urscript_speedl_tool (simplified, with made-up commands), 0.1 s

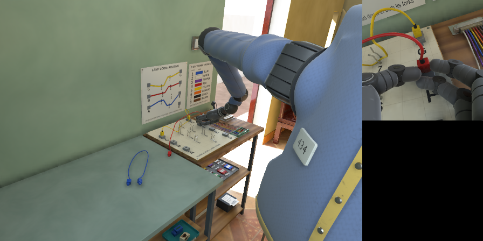R 155 639 1476, -58 60 55, 80 28 54, 1, tips 0 -14 158, 15 20 161, -15 0 159. Base. Camera 684, 2 40 92, 100 -5 0

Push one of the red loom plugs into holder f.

speedl(in_tool([-0.002, 0.002, 0.001, 0.00, 0.00, 0.00]), a=5)
rq_move(255)
set_thumb([0.000, 0.000, 0.000])
set_index([0.000, 0.000, 0.000])
set_middle([0.000, 0.000, 0.000])
set_base([0.000, 0.000, 0.00])
